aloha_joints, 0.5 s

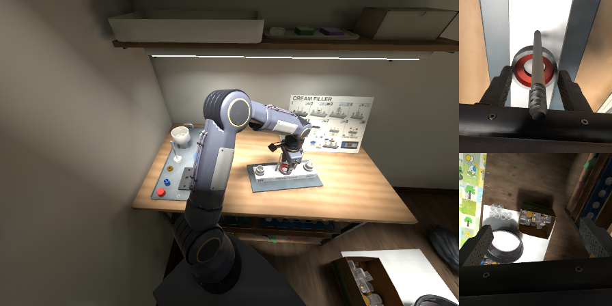R joints -20 -8 -25 102 -24 85 26, 326 -345 242, 0 0 -100, 47 88 0, 110. L joints -6 36 3 86 -22 58 -21, 535 161 84, 7 -6 -100, 66 75 0, 57. Torso joints 454. Base. Head 43 47. Camera 31 54 647, 50 46 -73, 68 -73 0
[-0.110, 0.630, 0.052, 1.509, -0.388, 1.009, -0.368, 0.52, -0.355, -0.144, -0.429, 1.773, -0.413, 1.484, 0.454, 1.00, 0.454, 0.000, 0.000, 0.000, 0.750, 0.824]

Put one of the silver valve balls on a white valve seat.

[-0.055, 0.576, -0.033, 1.366, -0.341, 1.158, -0.237, 0.28, -0.355, -0.144, -0.429, 1.773, -0.413, 1.484, 0.454, 1.00, 0.454, 0.000, 0.000, 0.000, 0.749, 0.824]
